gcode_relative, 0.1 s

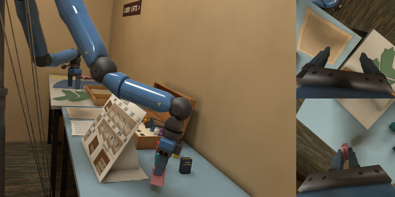R 239 -676 921, -9 16 -98, 86 52 0, 20. L 490 430 982, 0 0 -100, 0 100 0, 94. Base. Camera -420 -1286 1344, 67 72 -20, 74 -66 11

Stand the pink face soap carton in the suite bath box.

T1 G91 G1 X16.5 Y-7.2 Z8.3 A0.0 B0.0 C0.0 S18.4
